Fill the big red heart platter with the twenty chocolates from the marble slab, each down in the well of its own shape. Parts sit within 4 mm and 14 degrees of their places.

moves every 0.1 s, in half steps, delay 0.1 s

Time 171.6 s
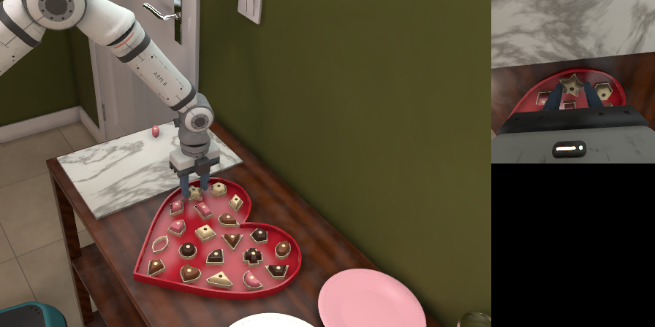C539 R484714487500600500582500558043e425586466

R492454512500502500500
R482458529500506500500
R469468558500514500500
R456480585500520500500
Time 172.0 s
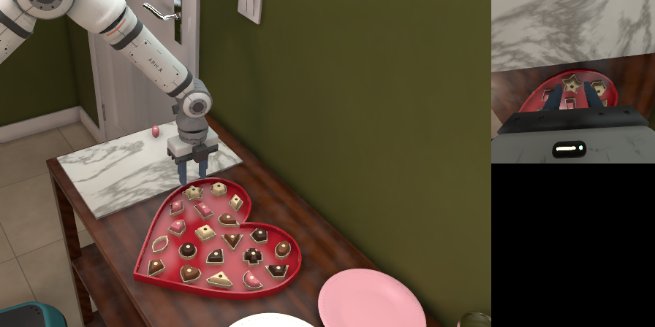C539 R482706491500600500583500555043e421581467

R444490606502524501500
R440496616502526501500
R437498618502526501500
R436500620500526500500
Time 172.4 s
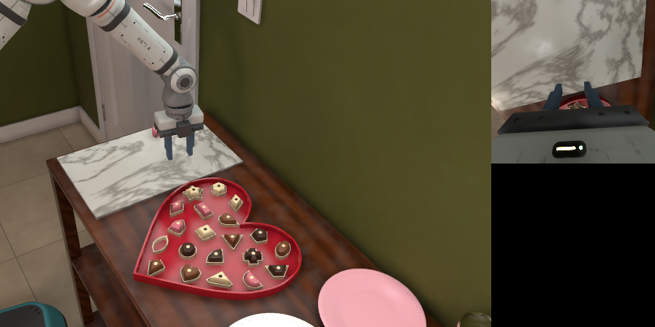C539 R471704512500600500591500540043e415579476

R436500620500528500500
R437502618502528501500
R443510610502524501500
R448520597502522501500
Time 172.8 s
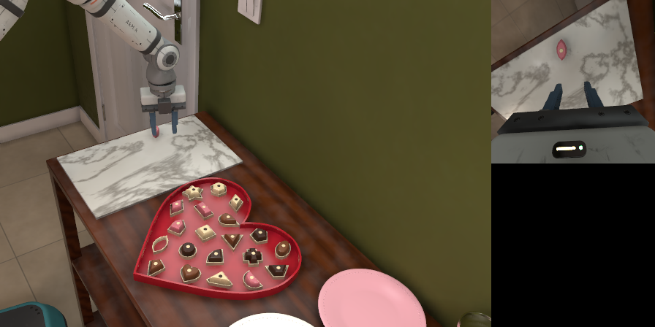C539 R458704536500600500597500523043e408581489

R463524571502516501500
R477520545502510501500
R489512519
hold
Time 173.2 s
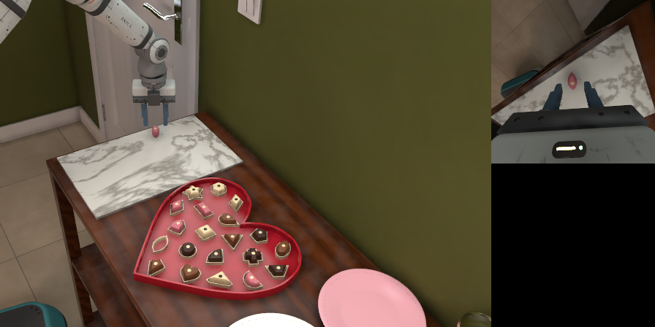C539 R451708548500600500599500513043e405586498

R499500502
hold
hold
R500512500500502500490
R502524501
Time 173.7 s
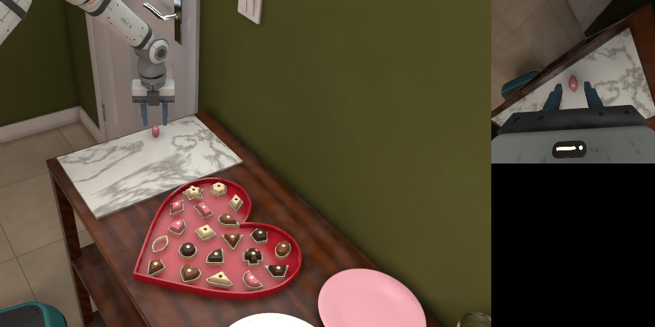C539 R451709549500600500599500513043e405587498

R502530501
R500524500
R498512499
hold
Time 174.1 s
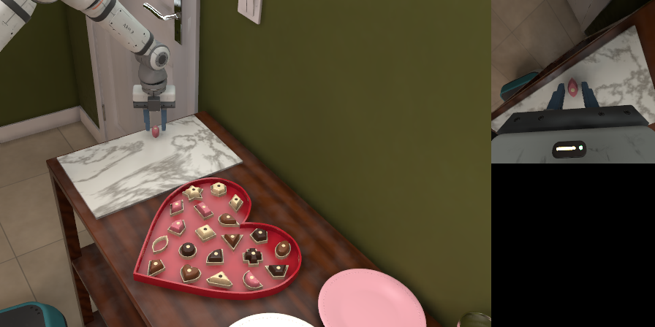C539 R451713549500600500599500512033e406589500

R500500500
hold
hold
R500500500500500500485
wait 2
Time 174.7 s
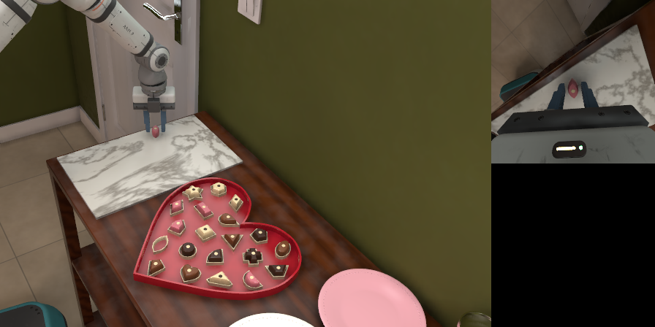C539 R451714549500600500599500512027e407590500

hold
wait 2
R500482500
R500464496
R502454486500502500500
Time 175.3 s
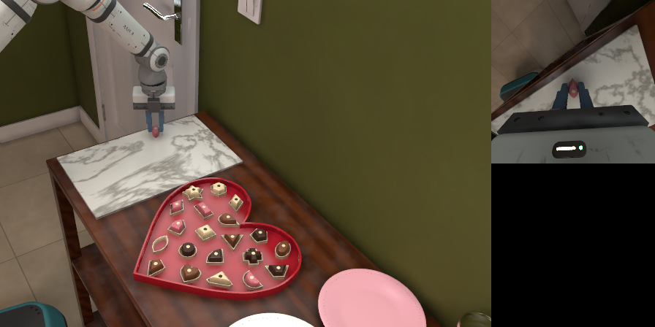C539 R451713549500600500599500512020e406589500

R506456468500504500500
R511468439500510500500
R515478410500514500500
R520490386500516500500
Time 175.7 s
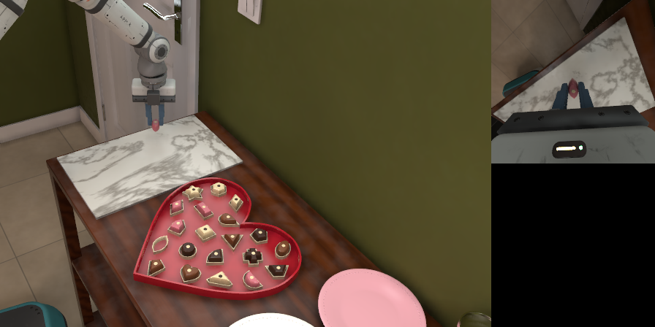C539 R452705543500600500600500509020e405583494

R522496376500518500500
R522500371497518501500
R521500373497520501500
R523500374498520499500
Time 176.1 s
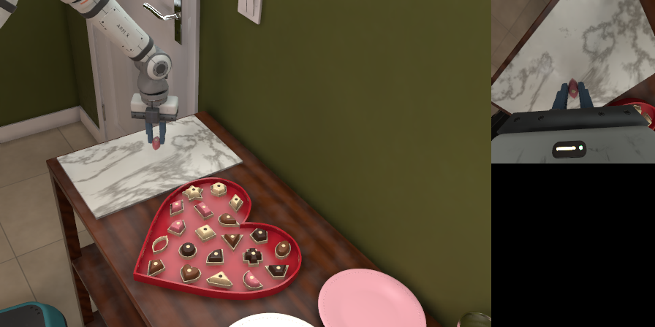C539 R456704519500600500600500497020e407576481

R522498371500520500500
R522498371500518500500
R522500371498518499500
R524500372498518499500
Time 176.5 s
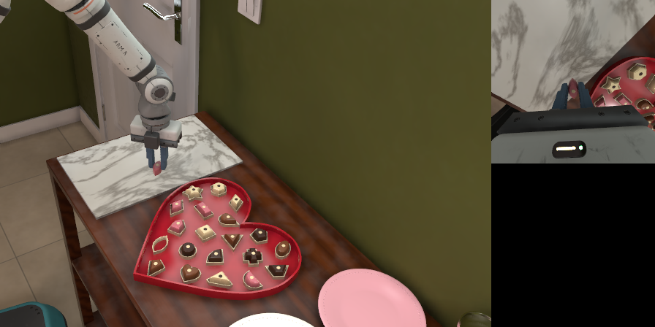C539 R461704494500600501599500483020e409572468

R522500371498520499500
R522500371498520499500
R523502374498518499500
R521510382499518502500
